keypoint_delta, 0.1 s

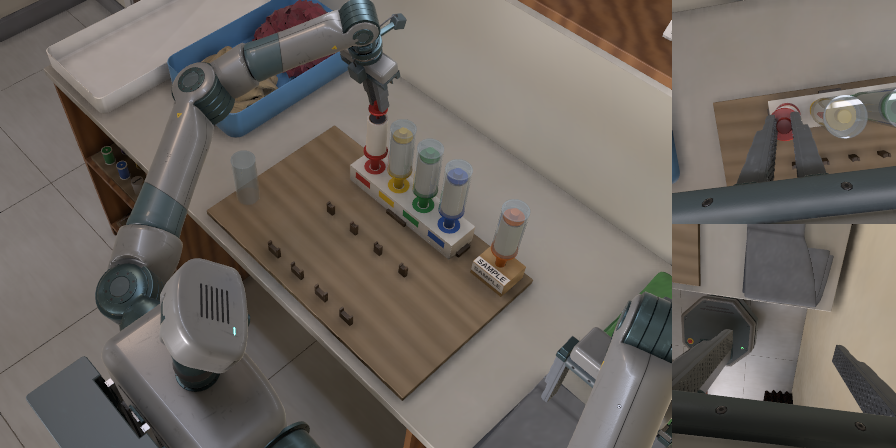R 341 984 403, 0 100 0, 68 0 -74, 128. L 91 1179 1231, 19 97 17, 68 0 -74, 18. Base. Camera 1461, 0 80 60, 100 0 0

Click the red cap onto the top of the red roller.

R500500500 L500504499488500513513500486 B500500500
